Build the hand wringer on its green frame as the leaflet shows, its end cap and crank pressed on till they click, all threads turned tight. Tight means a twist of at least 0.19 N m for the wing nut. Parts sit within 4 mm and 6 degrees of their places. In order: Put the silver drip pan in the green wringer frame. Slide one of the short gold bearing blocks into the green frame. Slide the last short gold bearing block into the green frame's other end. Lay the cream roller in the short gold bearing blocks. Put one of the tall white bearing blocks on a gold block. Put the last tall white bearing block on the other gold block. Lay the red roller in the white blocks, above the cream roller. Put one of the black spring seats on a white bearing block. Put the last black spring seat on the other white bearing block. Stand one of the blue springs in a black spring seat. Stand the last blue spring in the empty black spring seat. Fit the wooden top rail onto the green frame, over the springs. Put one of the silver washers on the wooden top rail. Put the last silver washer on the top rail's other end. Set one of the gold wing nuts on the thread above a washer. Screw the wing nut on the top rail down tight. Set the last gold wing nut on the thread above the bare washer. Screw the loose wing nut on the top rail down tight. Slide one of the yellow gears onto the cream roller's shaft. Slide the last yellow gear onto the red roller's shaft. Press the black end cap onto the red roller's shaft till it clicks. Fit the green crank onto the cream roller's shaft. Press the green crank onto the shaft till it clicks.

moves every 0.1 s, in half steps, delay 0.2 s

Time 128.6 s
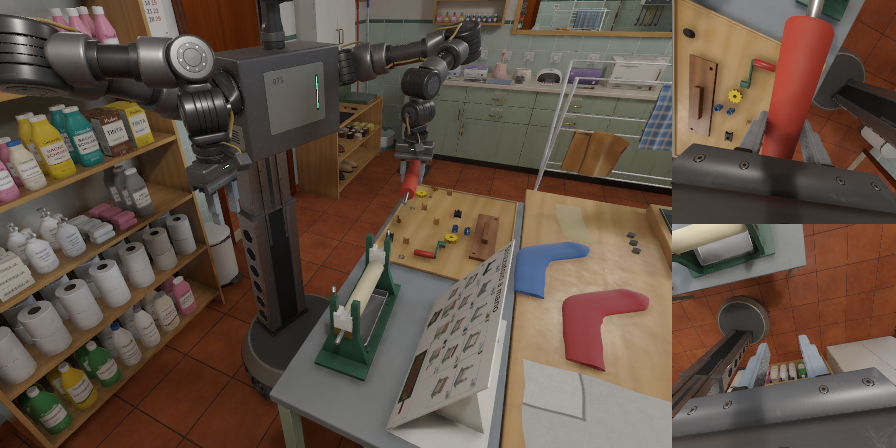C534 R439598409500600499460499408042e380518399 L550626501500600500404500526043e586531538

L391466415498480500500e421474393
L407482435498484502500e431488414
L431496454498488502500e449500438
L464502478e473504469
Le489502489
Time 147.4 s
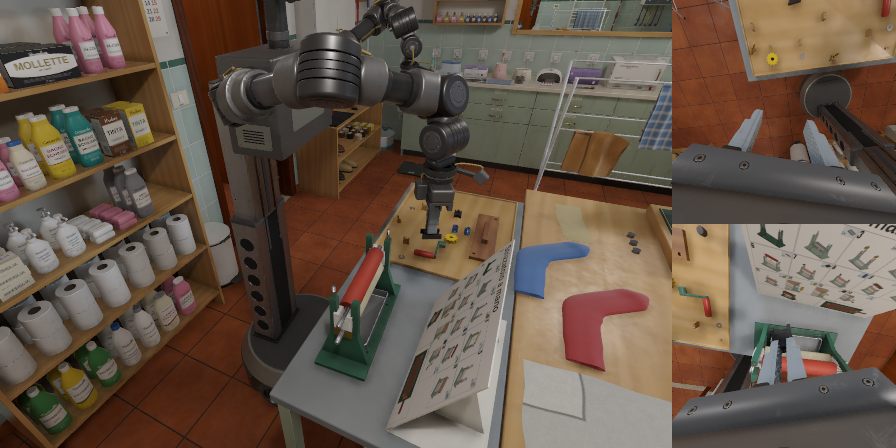C534 R545617417500600500494500400009e486528400 L564598592500600499425500433058e554518648

B500500427
B500500432
B500500443
R502498504 B500500455
B500500471
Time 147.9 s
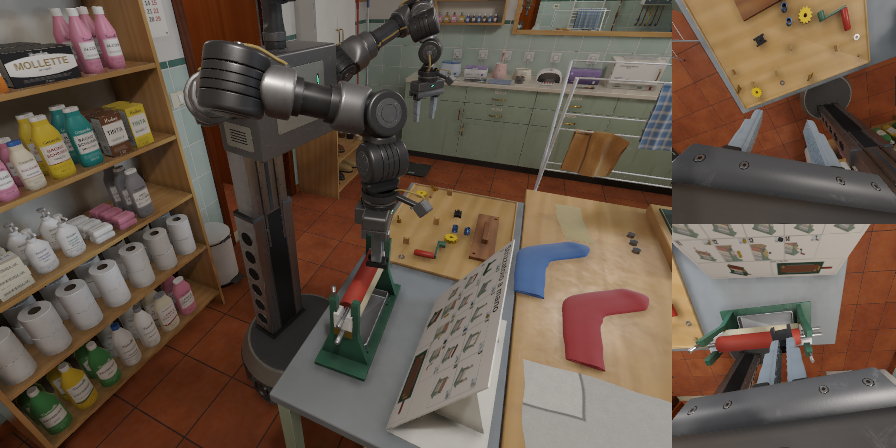C534 R511618395500600500469500405009e450528394 L573598559500600500411500454058e577518617

R504498502 L502500504
R506498505 L501500506
hold
hold
R498500498
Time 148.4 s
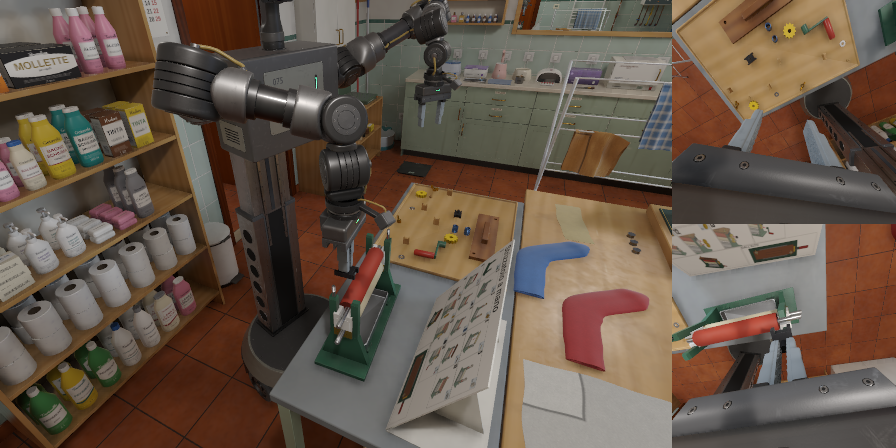C534 R501617391500600500463500407009e443528394 L574598551500600500408500460058e581518611

hold
hold
hold
hold
R500504502
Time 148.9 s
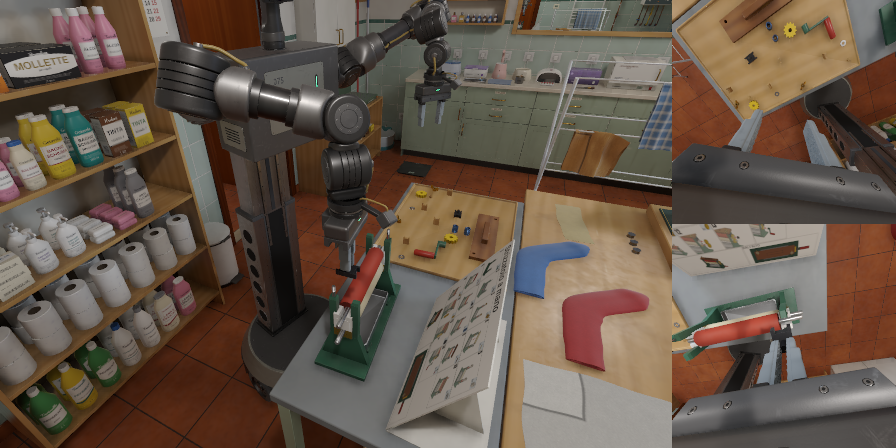C534 R501617391500600500463500407009e444528394 L574598551500600500408500460058e581518611

R496528500
R492552497500502500500
R492546497
hold
hold
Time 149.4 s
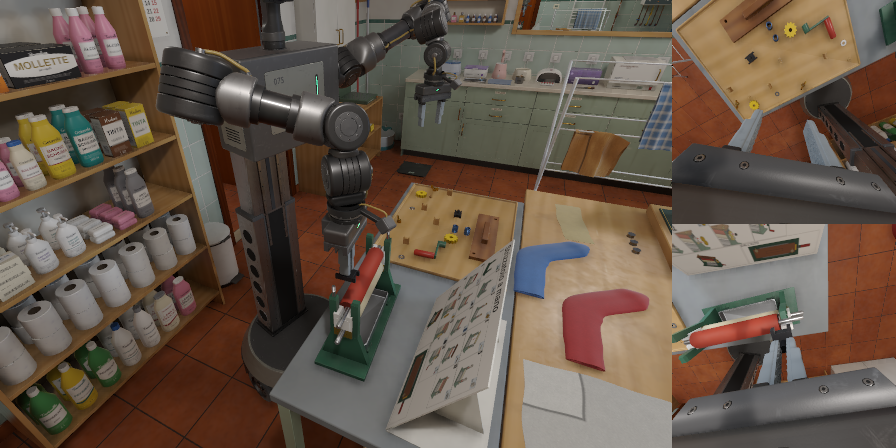C534 R501624391500600500462500407009e444532393 L574598551500600500408500460058e581518611

hold
hold
hold
hold
hold
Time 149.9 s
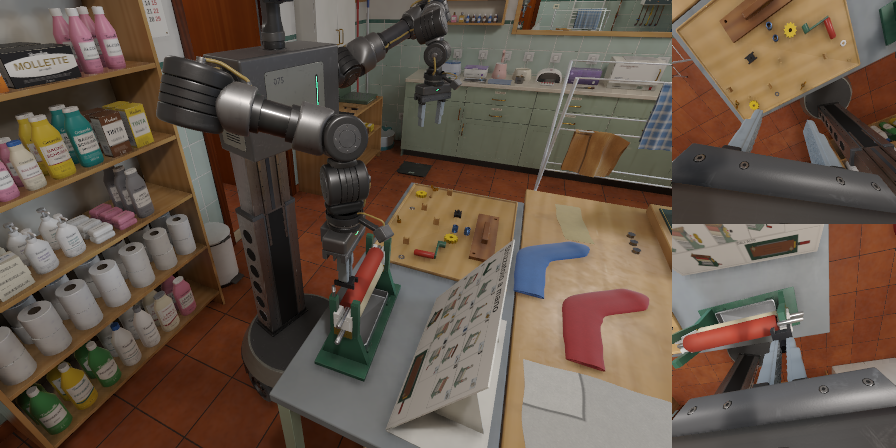C534 R501625391500600500462500408009e444533393 L574598551500600500408500460058e581518611

hold
hold
R496526502
R494550501
R492562501
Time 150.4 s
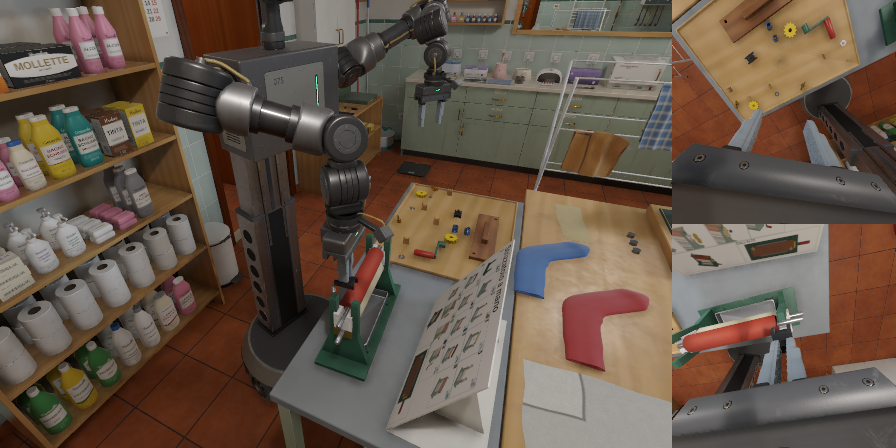C534 R501625391500600500462500408009e444533393 L574598551500600500408500460058e581518611

R496552498
R498540500
R500532500
R500536502
R500546502
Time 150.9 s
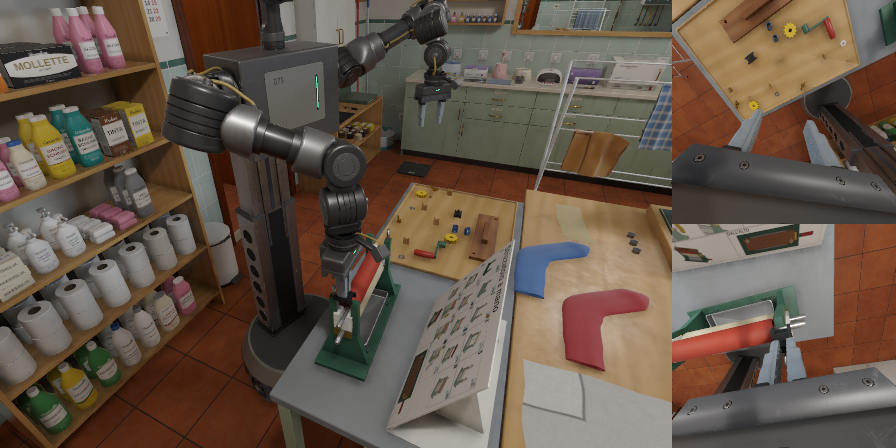C534 R500637391500600500462500408009e445541391 L574598551500600500408500460058e581518611

R500546500
R500534498
R500518498
hold
hold
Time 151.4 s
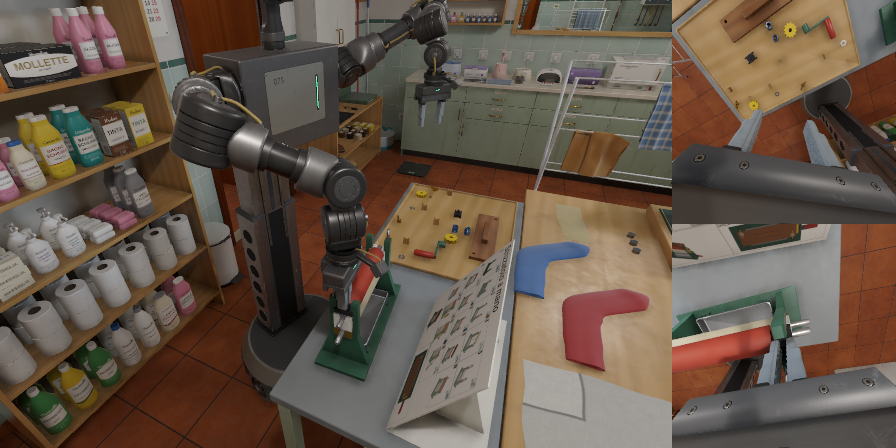C534 R500646391500600500462500408009e446547391 L574598551500600500408500460058e581518611

hold
hold
R500504500500500500515 L518524500500510500469
R500498500 L538554502500520500500
R500478500 L558590504500532500500
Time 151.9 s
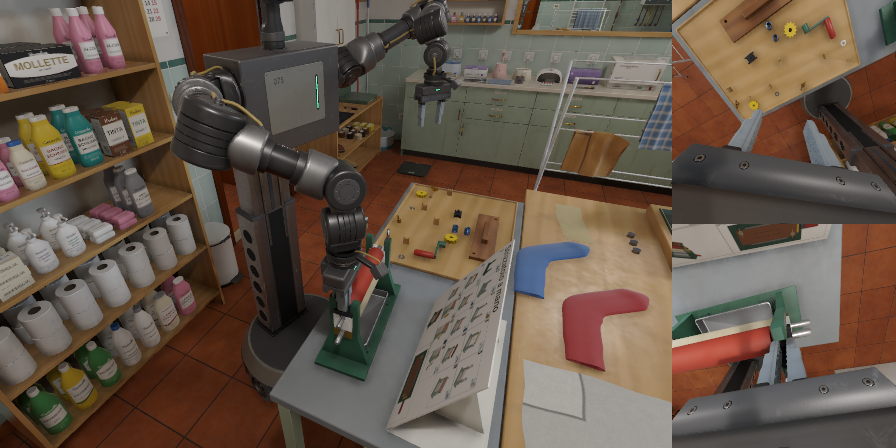C534 R500646391500600500462500408009e446547391 L574598551500600500408500461058e581519611

R502446502 L568614504500536500500e525558489
R498410502e482436502 L574630506500540500500e526566487
R483388506e468420502 L574636508500542498500e528580487
R442390518500496500500 L570636508498542498500e525592491
R398404529500492500500 L568638508498540498500e521598488
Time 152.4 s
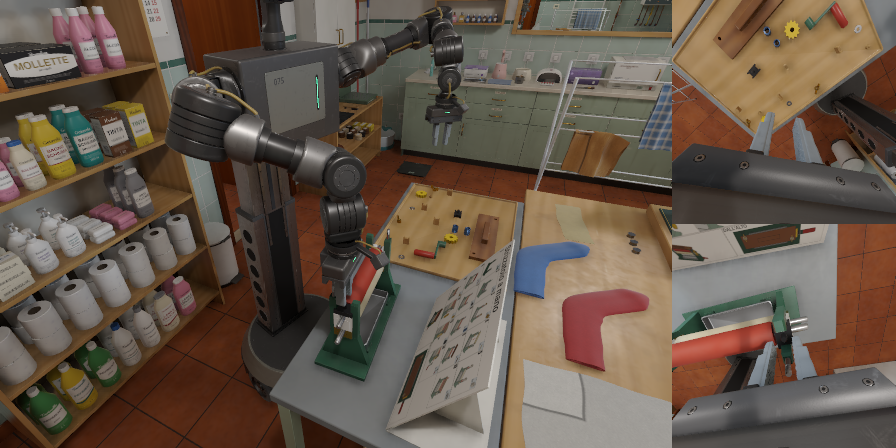C534 R499635391500600500462500408024e443537392 L589622552499600500401499487027e588534608

R367420535500490502500 L568636506498538498500e518596486
R359424535502490502500 L566636505498538498500e515586475
R359426535502490502500e358452508 L564634505498536498500e512580467
R361432535502490502500e355462518 L560626505498534498500e508574463
R365432539502490502500e358466526 L546600503498526498500
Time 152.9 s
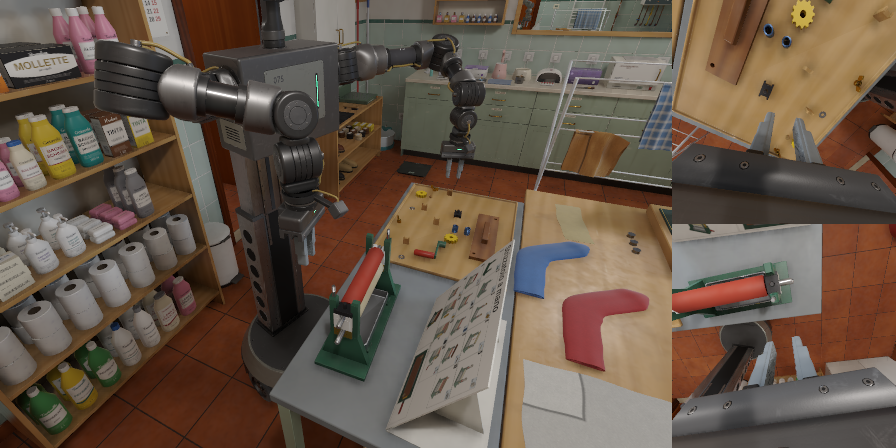C534 R474613398501600499468499405024e413524390 L605655553499600500402499519027e592555602

R373442542502490502500e369472534 L530574501498518498500
R393454538e392482532 L514540500
R420468529502496502500e423494526 L504514498
R456484515502498502500
hold
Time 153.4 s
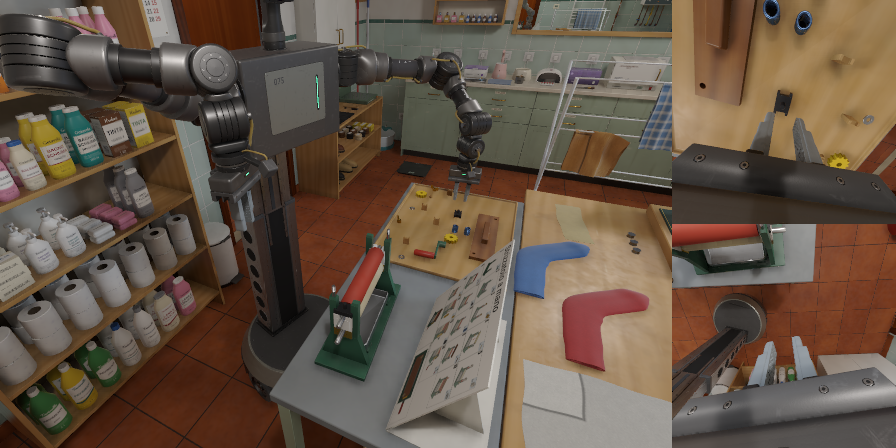C534 R445599407501600499475499403024e384518397 L613674554500600500406500535027e593564596

R500500500
hold
hold
hold
hold
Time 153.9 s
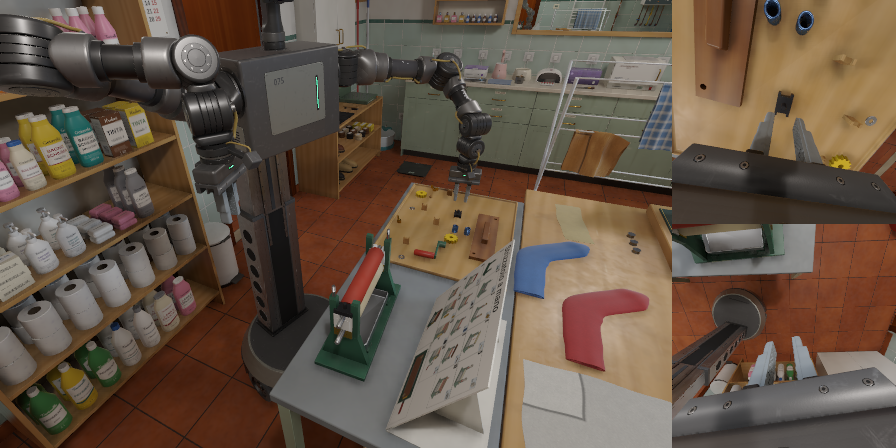C534 R442598408500600500476500403024e382518398 L614674554500600500406500535027e593564596

L500500500
hold
hold
L500500500500502500500
hold
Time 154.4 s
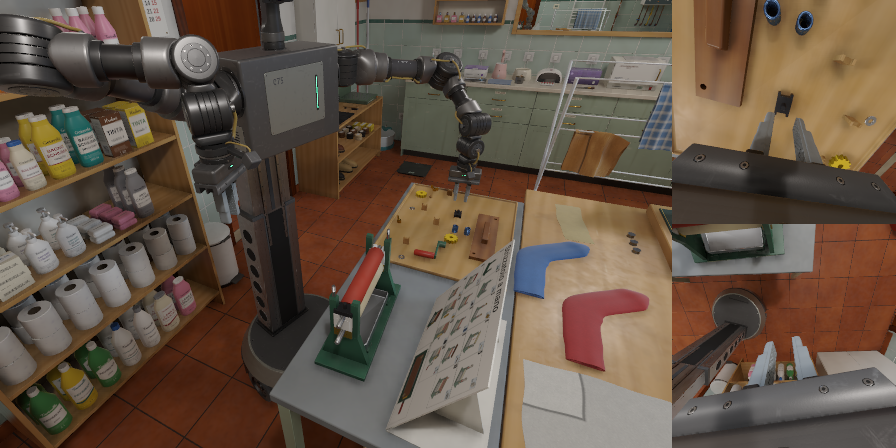C534 R441598408500600500476500403024e382518398 L614674554500600500406500535027e593564596

hold
hold
L500522500500498500500
L500544498
L498556498
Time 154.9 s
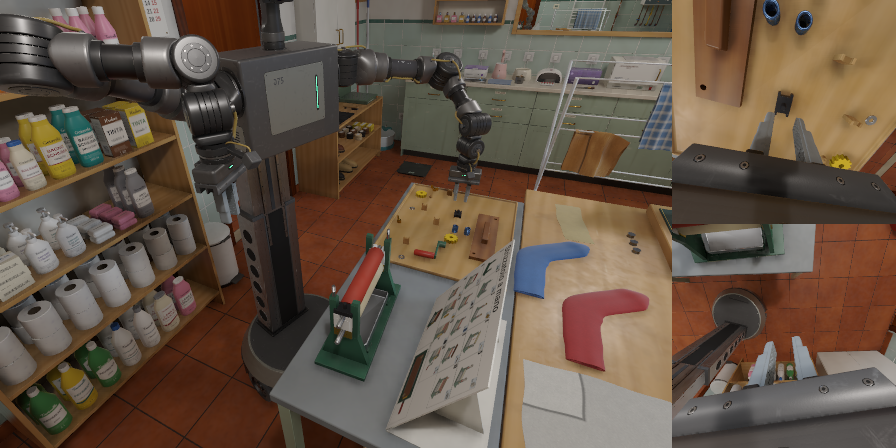C534 R441598408500600500476500403024e382518398 L614674554500600500407500536027e593565596

L500550498500498500500
L500540500
L500528500
L500514502
L500506500
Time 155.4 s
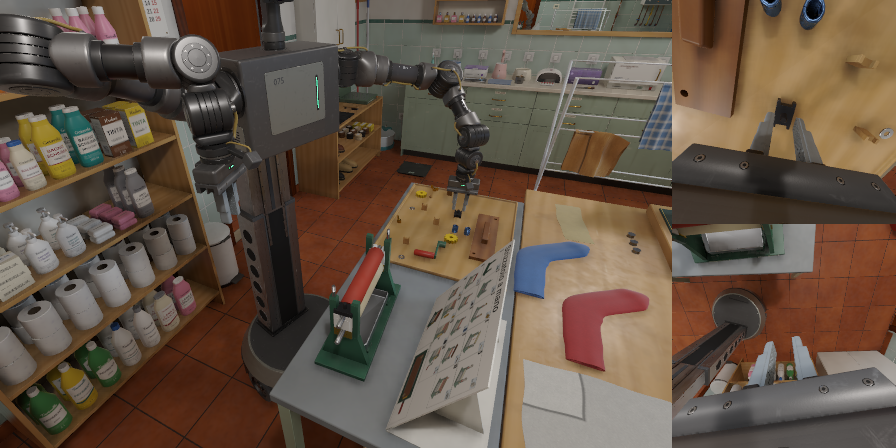C534 R441598408500600500476500403024e382518398 L614686554500600500406500534027e593572592

hold
L500500500500500500473
hold
hold
hold
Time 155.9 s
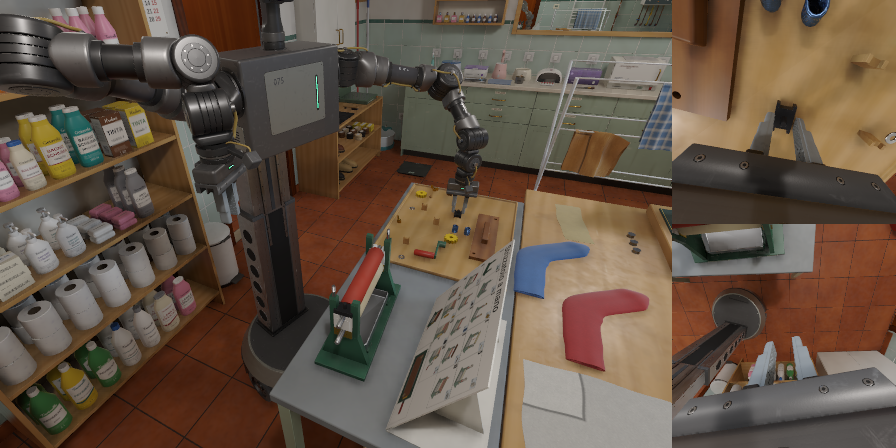C534 R441598408500600500476500403024e382518398 L614687554500600500406500534022e593572591

hold
hold
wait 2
L498468498
L495438493500498500500
L473414469500488500500
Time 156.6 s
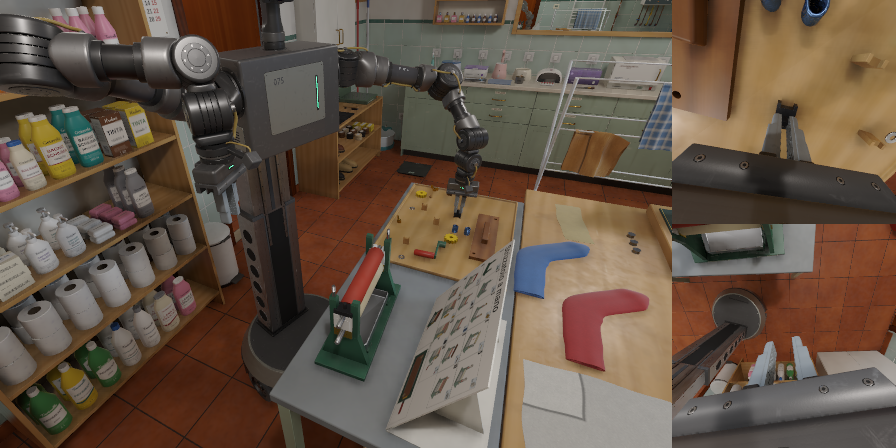C534 R441598408500600500476500403024e382518398 L613686554500600500406500534009e593572592

L446412442500476500500
L427412413502464500500
L417416400502458502500e512464447
L411420393502456502500e512468425
L409424393500456502500e512468413
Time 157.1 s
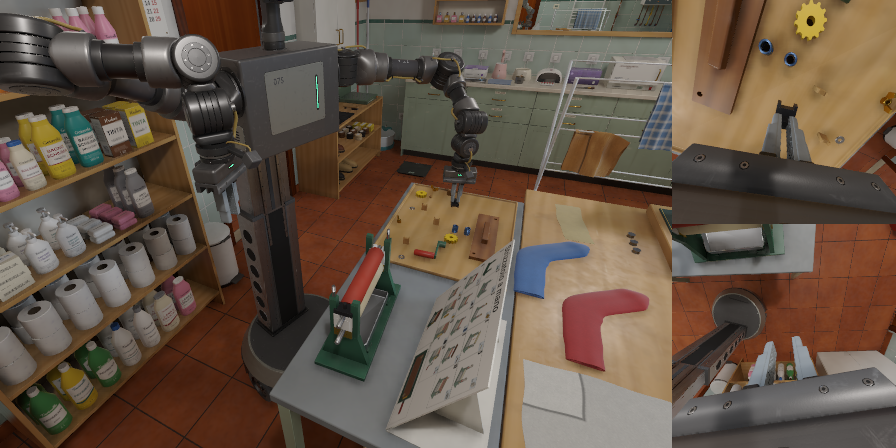C534 R441598409500600500476500403024e382518398 L601665539500600500401500514009e595562590

L410426389500456500500
L410430391500456500500
L408428389500454502500e493454381
L406432391500454502500e482444369
L404434391502454502500e469428360
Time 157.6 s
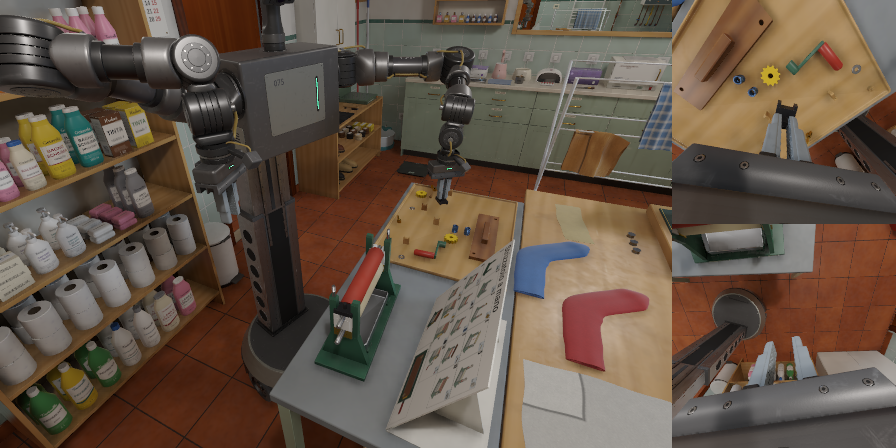C534 R441598408500600500476500403024e382519398 L580647514500600499403500477009e596554567

L404436391500454500500e461432367
L404438391500452500500e446432367
L404438391500452500500e437436376
L402440388500452502500e429448379
L402446388500452502500e422462387
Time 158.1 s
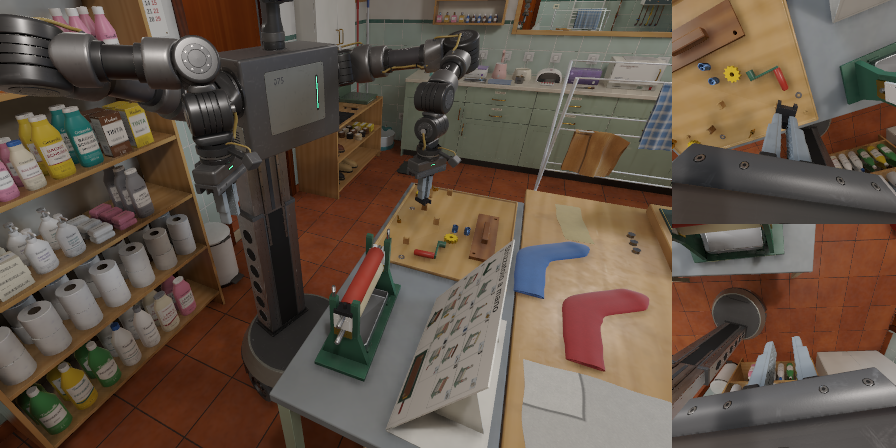C534 R441598408500600500476500403024e382518398 L557632487500600500419500442009e585537535

L402452386500452500500e411458392
L404458387500452500500e403466397
L406470389498454500500e400482402
L413486400498458500500
L434510424498468500500
